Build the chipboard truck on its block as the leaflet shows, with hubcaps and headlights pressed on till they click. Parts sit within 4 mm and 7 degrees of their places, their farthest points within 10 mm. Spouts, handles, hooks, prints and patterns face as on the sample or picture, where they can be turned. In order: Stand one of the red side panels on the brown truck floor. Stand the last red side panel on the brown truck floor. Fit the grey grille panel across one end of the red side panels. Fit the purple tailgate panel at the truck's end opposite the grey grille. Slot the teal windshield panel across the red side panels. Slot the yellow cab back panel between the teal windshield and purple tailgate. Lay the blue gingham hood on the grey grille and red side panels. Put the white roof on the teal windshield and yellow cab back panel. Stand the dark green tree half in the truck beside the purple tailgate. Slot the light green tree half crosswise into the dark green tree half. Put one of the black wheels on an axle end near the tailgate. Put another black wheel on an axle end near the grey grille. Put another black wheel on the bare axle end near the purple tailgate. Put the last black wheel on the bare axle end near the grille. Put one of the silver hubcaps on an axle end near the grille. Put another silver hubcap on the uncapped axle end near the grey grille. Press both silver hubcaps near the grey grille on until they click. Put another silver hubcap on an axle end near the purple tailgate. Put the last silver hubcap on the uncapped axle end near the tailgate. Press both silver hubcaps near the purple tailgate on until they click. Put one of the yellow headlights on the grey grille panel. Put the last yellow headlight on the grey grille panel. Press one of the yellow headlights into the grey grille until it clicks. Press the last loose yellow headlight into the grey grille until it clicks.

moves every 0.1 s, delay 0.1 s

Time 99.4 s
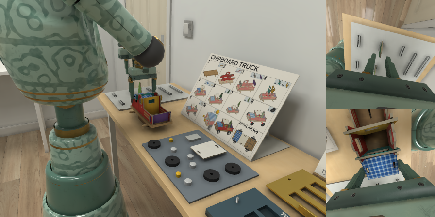C523 R477592499499600501409499458091e488532427 L457584565500600499589500545028e396496589

R498502499
R499502499
R500503500
R500504500
R500504500
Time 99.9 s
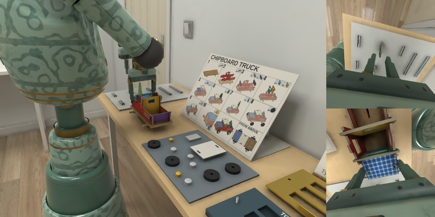C523 R477594499499600501409499458091e488533426 L457584565500600499589500545028e396496589

R500505499
R500506499
R500506500
hold
R500500500
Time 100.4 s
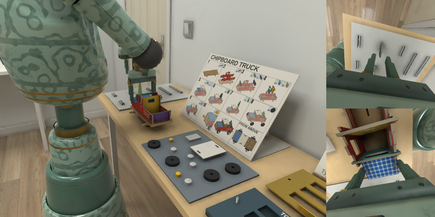C523 R477595499499600501409499458091e487533427 L456584565500600499589500545028e396495589

R500499499
hold
hold
hold
hold
R500500499500500500515
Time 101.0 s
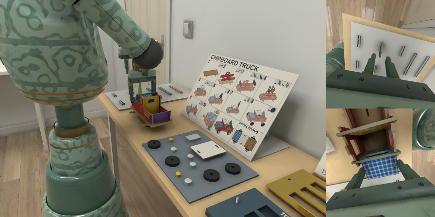C523 R477595499498600502409499458091e487533426 L457584565500600499589500545028e396496589

hold
hold
R500500500
R500497500
R500485500
R501470498
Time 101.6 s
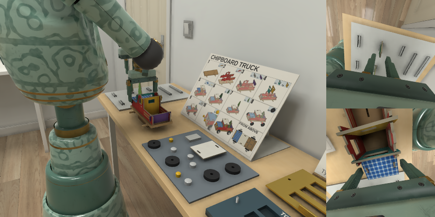C523 R477595499498600502409499458106e487533426 L457584565500600499589500545028e396496589

R504457494499500500500
R510456487
R522475471
R533497456
R539509447e513503446
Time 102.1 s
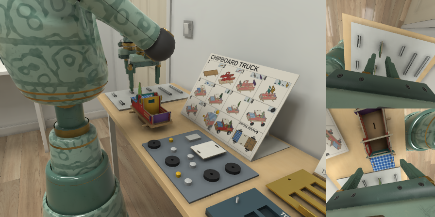C523 R481577492499600502409500458106e497526421 L456584566500600499589500545028e396495589

R539512446499499500500e507504445
R538513447e504501447
R538514448499499500503e501498449
R539513447e498496452
R539513447499500500500e496495455
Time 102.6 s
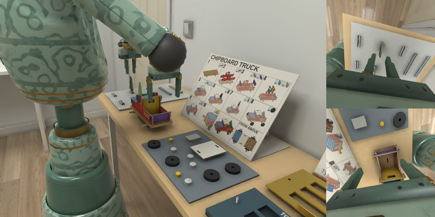C523 R503583464499600501410500457109e501527391 L456584565500600499589500545028e396495589

R539513447499500500500e495494459
R539513448e493493463
R539512448499499500500
R538513448
R535515452
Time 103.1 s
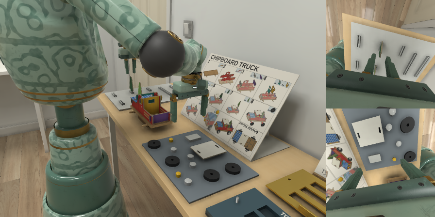C523 R524590435499600500410499456109e497523370 L457584565500600499589500545028e396495589

R530518459
R518521476
R506522492
R500516500
R499508501
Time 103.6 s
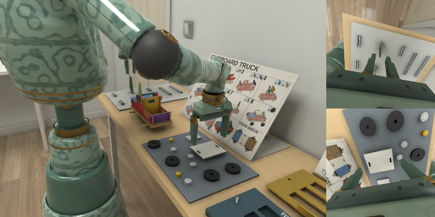C523 R536601418500600499410499456109e495523364 L457584565500600499589500545028e396495589

R500503500
hold
hold
hold
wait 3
R500506502501501499490 L500509500
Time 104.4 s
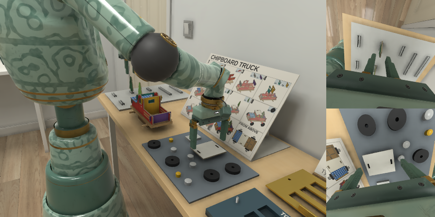C523 R536603418500600499410500456109e494524365 L457584565500600499589500545028e396495589

R501513504502502499500 L500520500
R501515503 L499528500
R500512501501500500460 L499530501
R499506499500500499460 L499524500
R499502499500500499460 L500516499
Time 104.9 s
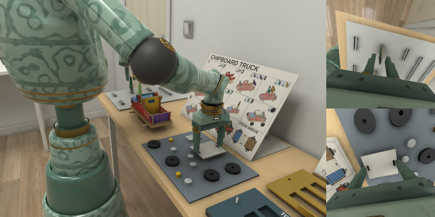C523 R537609419501600501410501457070e493527367 L457595566500600499589500545028e399501587

R499502499500500500460 L500507500
R500502500500500500460
R501502501500500500481 L500500501500500500500
L501500500499500500472
hold
